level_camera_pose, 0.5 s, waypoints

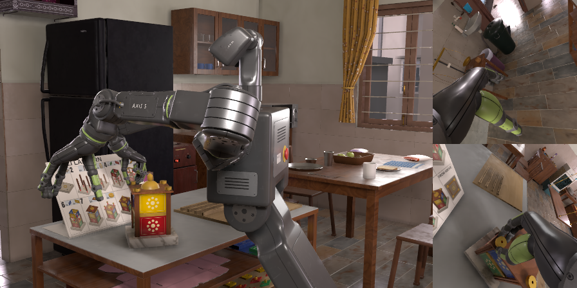R -302 365 1789, 0 100 1, 78 0 62, 16, tips 16 31 124, 24 63 126, 6 61 124, -10 43 56, -22 41 51. L -309 248 1076, 0 100 0, 95 0 -31, 96, tips 15 12 123, 21 -106 124, 4 -106 125, -13 -107 122, -28 -104 102. Base. Camera 574, 0 12 99, 100 -1 0
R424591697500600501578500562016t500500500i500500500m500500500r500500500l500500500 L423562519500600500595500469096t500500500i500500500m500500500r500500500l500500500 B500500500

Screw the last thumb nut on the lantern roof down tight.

R424591698500600501505499600031t499492499i499509499m500509500r500500503l501498503
